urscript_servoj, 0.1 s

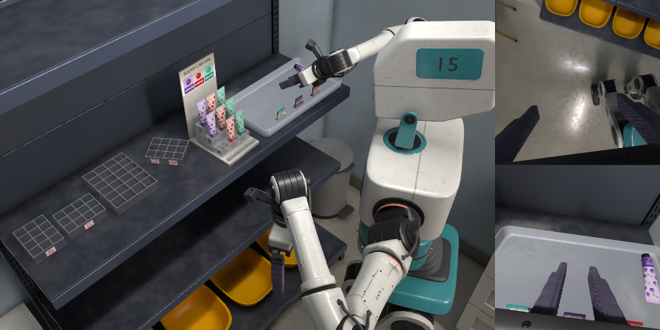R joints 153 76 -139 136 -121 81 84, 477 -390 1079, 70 -31 -64, -43 -90 -2, 36. L joints 139 79 -98 127 -56 115 -124, 270 331 1106, 0 0 -100, 0 -100 0, 128. Torso joints 342. Base. Camera 94 974 2079, 27 -66 -70, -94 -33 -4
servoj([2.6780, 1.3267, -2.4325, 2.3706, -2.1189, 1.4093, 1.4625]) # right
rq_move(184) # right
servoj([2.4281, 1.3724, -1.7032, 2.2123, -0.9724, 2.0127, -2.1723]) # left
rq_move(0) # left
set_torso([0.342])
set_base([0.000, 0.000, 0.0000])

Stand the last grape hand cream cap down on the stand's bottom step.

servoj([2.6485, 1.5670, -2.3267, 2.2688, -2.1036, 1.4511, 1.1348]) # right
servoj([2.4287, 1.3702, -1.7029, 2.2111, -0.9724, 2.0145, -2.1715]) # left
set_base([0.000, 0.000, 0.0001])
